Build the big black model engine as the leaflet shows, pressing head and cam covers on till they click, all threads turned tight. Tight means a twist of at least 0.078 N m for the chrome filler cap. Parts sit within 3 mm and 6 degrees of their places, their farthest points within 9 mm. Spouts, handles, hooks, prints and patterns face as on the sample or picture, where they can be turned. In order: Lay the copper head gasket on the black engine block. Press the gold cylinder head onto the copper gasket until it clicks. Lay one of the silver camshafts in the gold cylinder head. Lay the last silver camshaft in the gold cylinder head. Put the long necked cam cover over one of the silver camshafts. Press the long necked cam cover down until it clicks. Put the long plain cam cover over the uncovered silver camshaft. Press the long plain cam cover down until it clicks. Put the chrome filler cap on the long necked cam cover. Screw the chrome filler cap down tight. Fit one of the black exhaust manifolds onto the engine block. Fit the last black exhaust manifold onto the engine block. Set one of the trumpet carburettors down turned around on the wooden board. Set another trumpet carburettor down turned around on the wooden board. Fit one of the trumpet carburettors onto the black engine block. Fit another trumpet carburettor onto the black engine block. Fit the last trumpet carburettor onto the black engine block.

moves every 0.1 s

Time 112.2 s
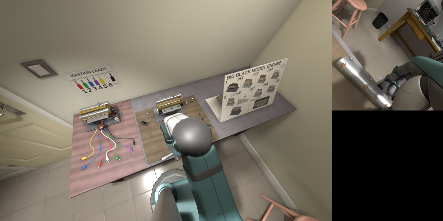C560 R512701285491599495548500412035t515522624i524572625m506572625e515570272 E571560

hold
Rt500506500i500495500m500495500
hold
Ri500495500m500495500
Rt500504500i500495500m500495500
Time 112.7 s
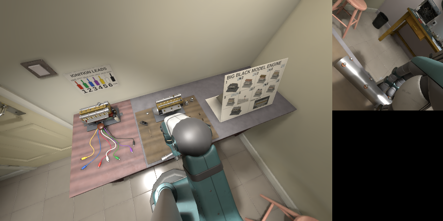C560 R512701285491599495548500412024t515527624i524567625m506567625e515570272 E571560

Rt500504500i500495500m500495500
Rt500504500i500495500m500495500
Rt500499500i500499500m500495500
Rt500503499i500499499m500499499
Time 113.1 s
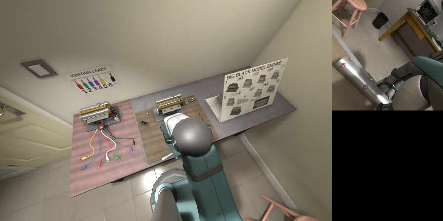C560 R512700285491599495548500412020t515527625i524563626m506562626e515570272 E571560

Rt500506498i500498499m500499499
Rt501508498i500497499m500499499
Rt500506499
hold
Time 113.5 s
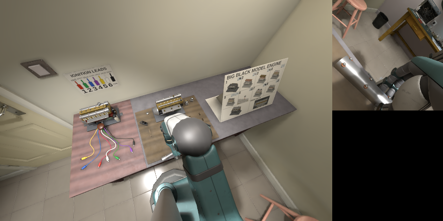C560 R513701285491599495548500412019t515529624i524563625m507563625e515570272 E571560

Rm500497499
R500499500t501505499
R500496500
R500491500
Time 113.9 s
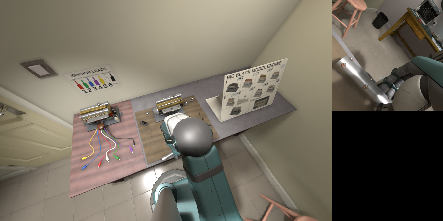C560 R513699285491599495548500412019t515529624i524563625m507563625e515569272 E571560

R500482501500499501500
R499475503501496504500
R498467510503491509500
R498461518504485514500
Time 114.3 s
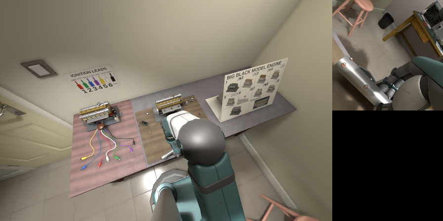C560 R512688288483598497556507417019t515529624i524563625m507563625e518561267 E571560

R498456524506480518500
R498455527507476519500
R498458528508474519500
R497464529509473517500
